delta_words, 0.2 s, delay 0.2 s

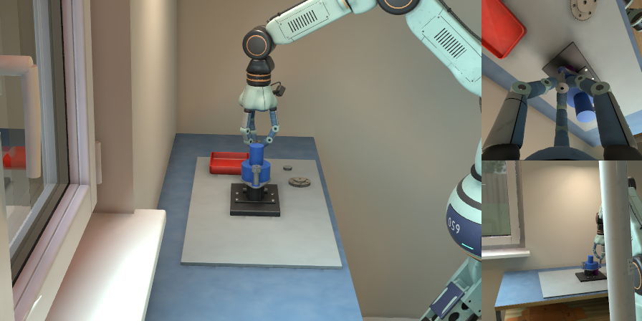R 58 635 1910, 0 100 0, 34 0 -94, 16, tips 0 -16 146, 15 8 146, -14 8 146. Base. Camera 781, 1 34 94, 100 -3 0

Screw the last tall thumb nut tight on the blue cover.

R left 1 down 2 near 4 ccw 3 close 14t500506497i490494495m509496496 B500500500
